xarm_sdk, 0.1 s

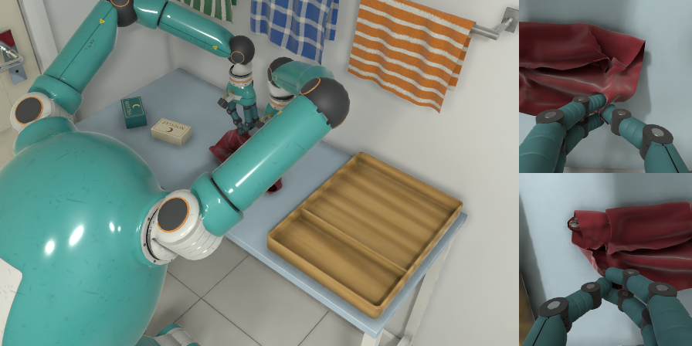R 537 -89 75, -2 1 -100, 1 100 1, 0, tips 0 -2 144, 12 8 146, -12 2 145. L 547 51 76, 0 0 -100, 0 100 0, 0, tips 0 4 146, 12 -7 147, -12 -8 147. Base. Camera -294 -730 966, 56 47 -68, 65 -76 1
right.set_servo_cartesian([536.9, -89.4, 74.7, 179.6, -0.9, 179.4])
right.set_gripper_position(0)
right.move_thumb(0.0, -1.6, 144.2)
right.move_index(11.5, 8.2, 146.5)
right.move_middle(-11.5, 2.5, 145.5)
left.set_servo_cartesian([546.6, 51.0, 75.6, 180.0, -0.1, 179.8])
left.set_gripper_position(0)
left.move_thumb(0.0, 3.7, 145.5)
left.move_index(11.5, -7.3, 146.8)
left.move_middle(-11.5, -7.9, 146.7)
base.move(0.0, 0.0, 0.0)

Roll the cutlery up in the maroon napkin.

right.set_servo_cartesian([536.1, -90.1, 74.6, 179.6, -0.9, 179.5])
right.move_thumb(0.0, 5.5, 140.8)
right.move_index(11.5, 0.8, 143.4)
right.move_middle(-11.5, -2.6, 143.1)
left.set_servo_cartesian([545.6, 51.4, 75.6, 180.0, -0.2, 179.8])
left.set_gripper_position(4)
left.move_thumb(0.0, -6.9, 140.2)
left.move_index(11.5, 1.5, 143.5)
left.move_middle(-11.5, 0.7, 143.5)
base.move(0.1, 0.0, 0.0)
